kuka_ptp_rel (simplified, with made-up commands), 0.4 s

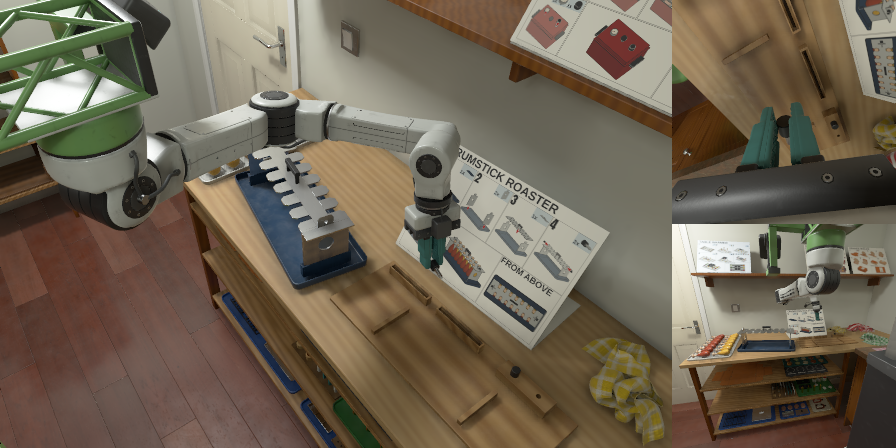R joints -21 78 86 83 -85 -85 48, 805 -247 1117, -5 -18 -98, 95 -33 1, 17. Torso joints 593. Base. Camera 191 -699 1905, 46 56 -68, 77 -63 0

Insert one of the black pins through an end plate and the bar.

PTP_REL {A1 -8.21, A2 0.04, A3 -0.68, A4 11.07, A5 5.46, A6 0.70, A7 -38.25}
GRIP(9.8)
